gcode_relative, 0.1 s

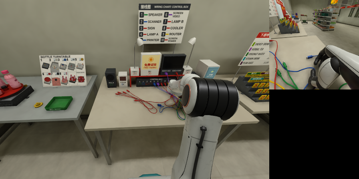R 609 -330 22, 42 -30 -86, -57 -82 0, 9, tips 25 45 155, 25 88 156, 9 62 105, -14 57 94, -30 55 84. Base. Head -3 37. Camera 28 151 622, 80 -4 -60, -5 -100 0

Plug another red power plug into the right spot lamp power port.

G91 G1 X-0.2 Y0.0 Z1.4 A0.0 B0.0 C0.0 S9.0
